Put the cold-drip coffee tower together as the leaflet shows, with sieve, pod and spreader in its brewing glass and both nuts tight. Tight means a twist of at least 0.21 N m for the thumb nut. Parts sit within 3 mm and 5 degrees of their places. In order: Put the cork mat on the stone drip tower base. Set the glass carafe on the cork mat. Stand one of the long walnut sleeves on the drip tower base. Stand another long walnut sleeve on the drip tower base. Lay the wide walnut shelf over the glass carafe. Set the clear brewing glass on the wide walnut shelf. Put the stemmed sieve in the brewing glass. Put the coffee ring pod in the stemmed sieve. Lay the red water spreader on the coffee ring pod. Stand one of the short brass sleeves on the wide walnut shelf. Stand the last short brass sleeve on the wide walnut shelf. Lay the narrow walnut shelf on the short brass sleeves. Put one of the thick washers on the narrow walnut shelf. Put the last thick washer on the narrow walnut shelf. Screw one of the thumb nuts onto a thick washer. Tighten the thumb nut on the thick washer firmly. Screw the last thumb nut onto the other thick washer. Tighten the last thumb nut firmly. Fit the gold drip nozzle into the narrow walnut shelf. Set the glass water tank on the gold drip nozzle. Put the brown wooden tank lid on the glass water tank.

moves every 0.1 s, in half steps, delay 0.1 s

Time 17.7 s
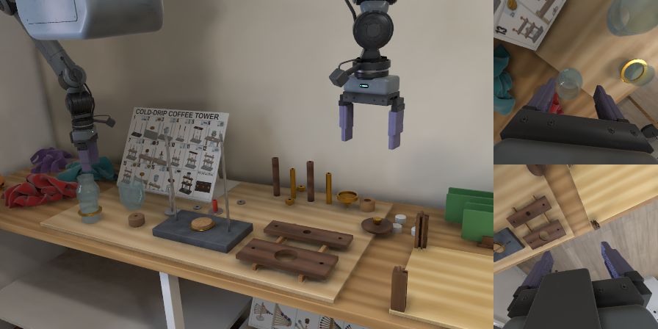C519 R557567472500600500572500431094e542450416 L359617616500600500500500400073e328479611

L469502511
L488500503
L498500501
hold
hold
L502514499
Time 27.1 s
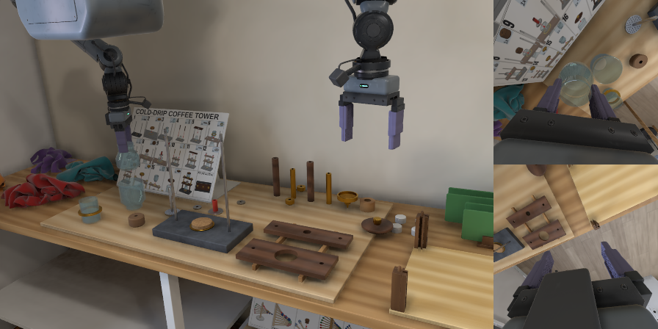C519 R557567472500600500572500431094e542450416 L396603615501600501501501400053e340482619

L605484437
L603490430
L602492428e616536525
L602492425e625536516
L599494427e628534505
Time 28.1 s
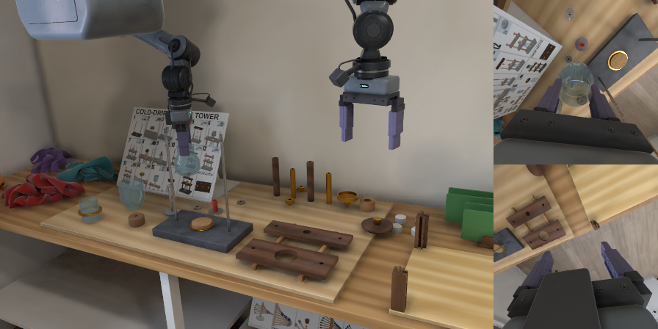C519 R557567471500600500572500431094e542450416 L450598576500600501501501400053e402502624

L539544395
L522548397
L510548409
L502540432
L500526456
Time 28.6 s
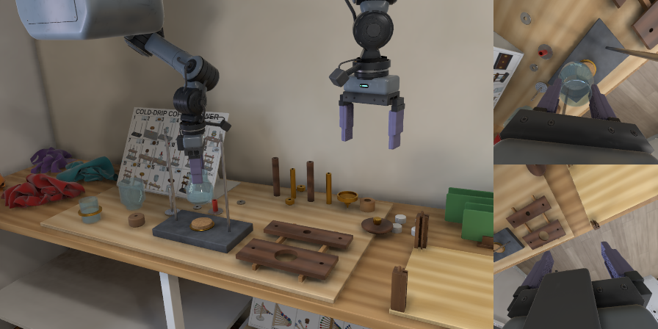C519 R557567471500600500572500431094e542450416 L459611548500600501501501400053e423516606

L500512479
hold
hold
hold
L499516503
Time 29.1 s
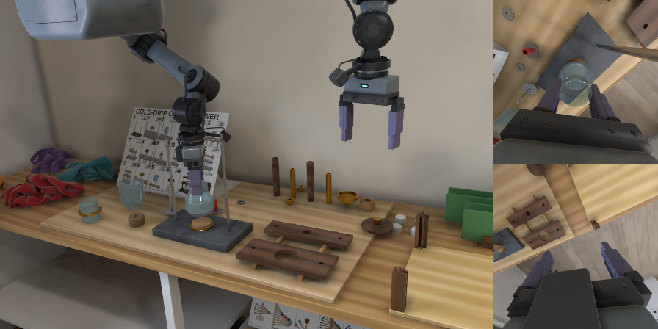C519 R557567472500600500572500431094e542450416 L459614542501600501501501400053e425520602

L500532504
L499534503
L500524500
L500512500
hold
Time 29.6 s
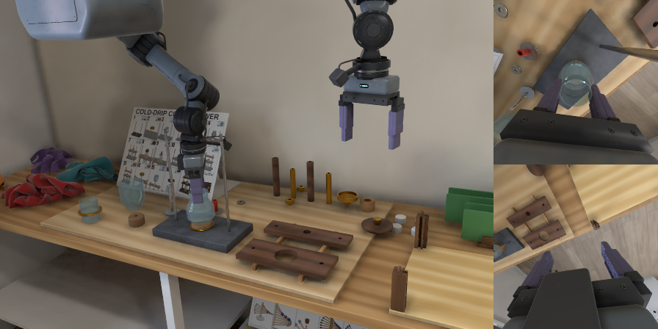C519 R557567472500600500572500431094e542450416 L459621542500600501501501400053e424522601

hold
L500500500498500501514
hold
hold
hold
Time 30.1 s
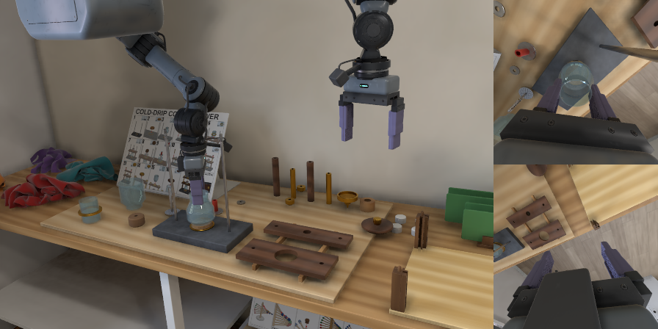C519 R557567472500600500572500431094e542450416 L459622542500600500501500400053e423522601

hold
hold
L500496500
L500482500
L500466500
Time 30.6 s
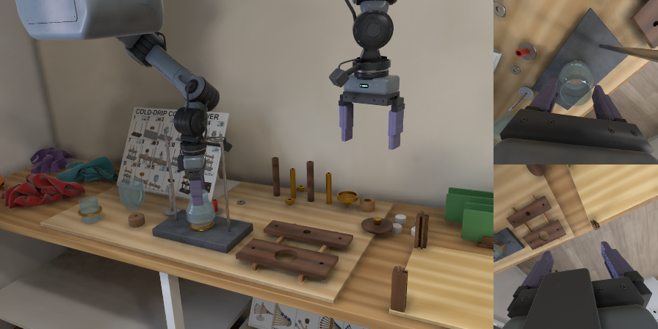C519 R557567471500600500572500431094e542450416 L459621542500600500501500400067e424522601

L502450503500496500500
L504444507497488502500
L508462514494476506500e511468519
L514482520492462509473e510470517
L519496526488448511500e491488517
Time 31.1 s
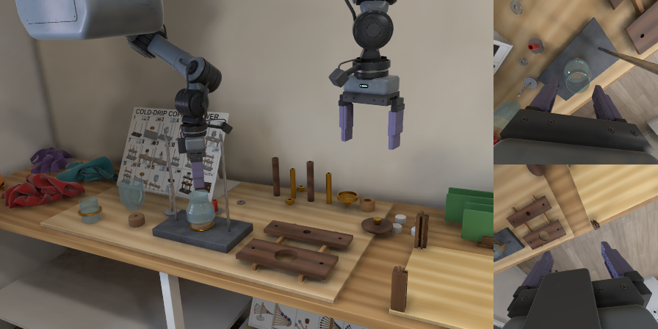C519 R557567472500600500572500431094e542450416 L461609544498600497515497401067e425516605

L522502531485438513500
L525504536485432513500
L530504536483428514500
L530506536483428514500
L530504536482428513500
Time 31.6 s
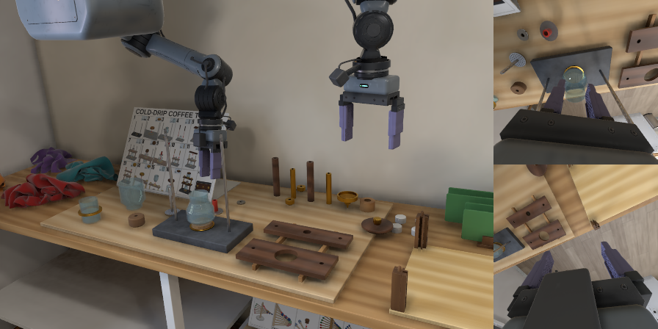C519 R557567472500600500572500431094e542450416 L468610553492597479571490430040e419516609

L530504536484428512500
L531504538484428512500
L535504537481428507500
L535504540481426504500
L536504542482426501500
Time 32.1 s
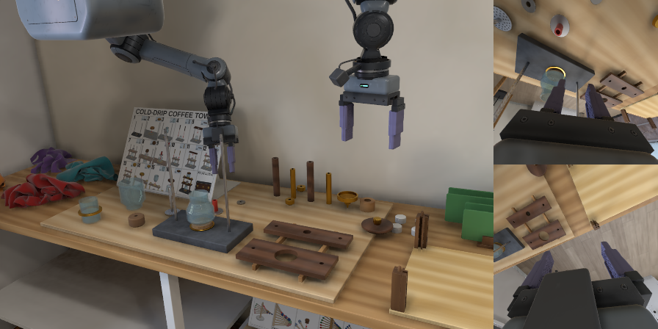C519 R557567471500600500572500431094e542450416 L476611562502592461599492487040e410520611

L540504542484428496500
L541504543485428490500
L539502544486426487500
L540502546486426483500
L540502546486428480500
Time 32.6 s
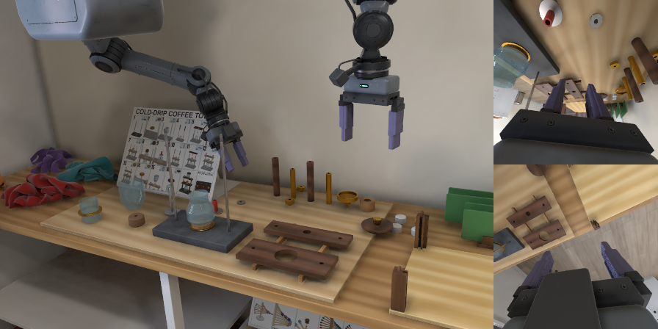C519 R557567472500600500572500431094e542450416 L488612576539583461578491562040e393526610

L537502548489428481500
L538500550489428481500e452530465
L536502551488428479500e464532458
L536500551490428478500e475538448
L533500546492430482500e489540444
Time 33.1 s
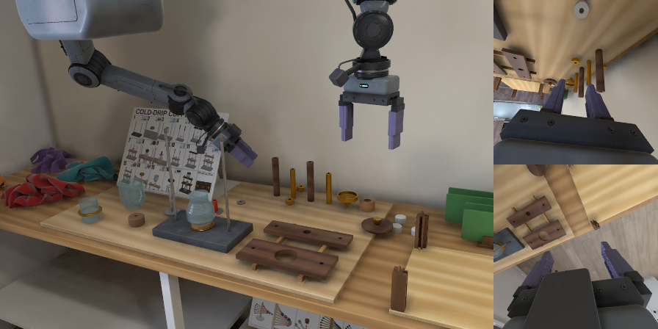C519 R557567472500600500572500431094e542450416 L497612588569572487526492596040e379534601

L528500544491436484500
L519500533493452488500
L512500521497470490500
L508500509500484496500
L503500501
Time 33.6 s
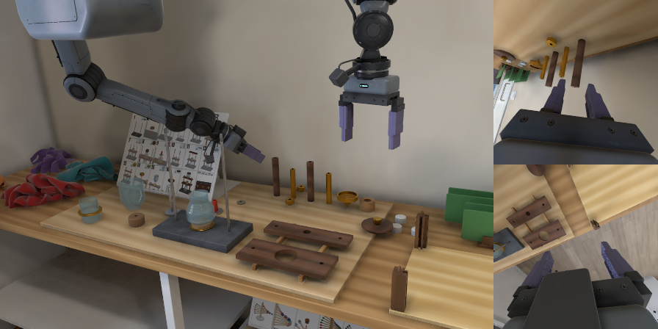C519 R557567471500600500572500431094e542450416 L504613599576562520474500597040e378543589

hold
hold
hold
hold
L514512504
L528524509499500498500
